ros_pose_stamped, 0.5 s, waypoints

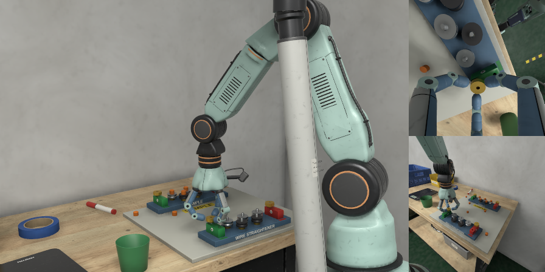R 315 141 63, 0 0 -100, -51 86 0, 31, tips 0 -24 132, 21 12 132, -21 11 132. Base. Camera -599 803 509, 80 -57 -19, -58 -81 -2
pose: {position: {x: 0.3147, y: 0.1408, z: 0.0627}, orientation: {x: 0.262, y: -0.965, z: -0.001, w: 0.002}}
gripper: {position: 0.0315}
thumb: {thumb_x: 0.0000, thumb_y: -0.0238, thumb_z: 0.1324}
index: {index_x: 0.0207, index_y: 0.0117, index_z: 0.1322}
middle: {middle_x: -0.0207, middle_y: 0.0114, middle_z: 0.1320}
base: {forward: 0.0000, left: 0.0000, turn_left: 0.000}

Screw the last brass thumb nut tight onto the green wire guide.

pose: {position: {x: 0.3146, y: 0.1409, z: 0.0627}, orientation: {x: 0.654, y: -0.756, z: -0.003, w: -0.001}}
gripper: {position: 0.0302}
thumb: {thumb_x: 0.0000, thumb_y: -0.0212, thumb_z: 0.1324}
index: {index_x: 0.0188, index_y: 0.0108, index_z: 0.1322}
middle: {middle_x: -0.0187, middle_y: 0.0104, middle_z: 0.1320}
base: {forward: -0.0001, left: -0.0002, turn_left: 0.000}
